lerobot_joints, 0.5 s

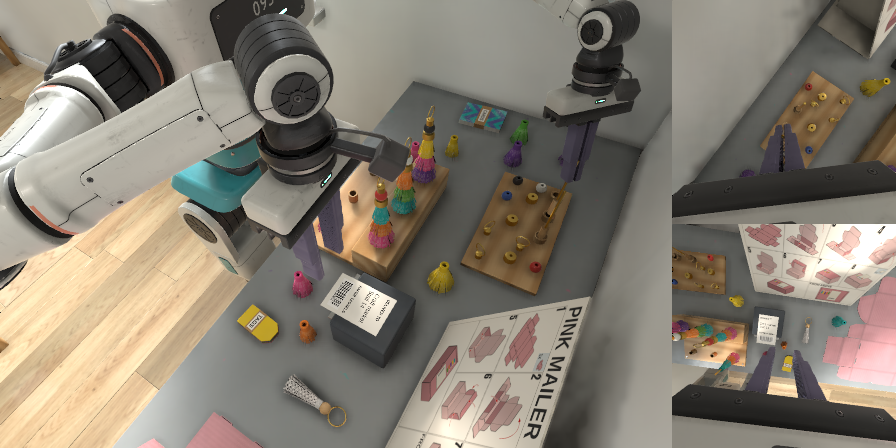R joints 110 56 -88 107 -74 104 -127, 418 -266 332, 1 0 -100, 0 -100 0, 33. L joints 87 30 -93 60 94 -70 -15, 644 196 152, 18 -18 -97, -71 -71 0, 4. Torso joints 401. Base. Camera 610 -469 773, -37 46 -81, 84 54 -8
{"right_j1.pos": 110.1, "right_j2.pos": 56.1, "right_j3.pos": -88.2, "right_j4.pos": 107.1, "right_j5.pos": -73.6, "right_j6.pos": 103.8, "right_j7.pos": -126.6, "right_grip.pos": 26, "left_j1.pos": 87.2, "left_j2.pos": 29.6, "left_j3.pos": -93.5, "left_j4.pos": 59.9, "left_j5.pos": 94.4, "left_j6.pos": -70.1, "left_j7.pos": -15.5, "left_grip.pos": 3, "t1.pos": 400.8, "forward.pos": 0.0, "left.pos": 0.0, "turn_left.pos": 0.0}

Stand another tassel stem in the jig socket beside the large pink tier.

{"right_j1.pos": 103.6, "right_j2.pos": 63.5, "right_j3.pos": -92.0, "right_j4.pos": 105.0, "right_j5.pos": -81.6, "right_j6.pos": 98.3, "right_j7.pos": -125.6, "right_grip.pos": 26, "left_j1.pos": 93.5, "left_j2.pos": 32.4, "left_j3.pos": -93.4, "left_j4.pos": 76.8, "left_j5.pos": 94.2, "left_j6.pos": -74.1, "left_j7.pos": -4.2, "left_grip.pos": 0, "t1.pos": 403.9, "forward.pos": 0.0, "left.pos": -0.1, "turn_left.pos": 0.0}
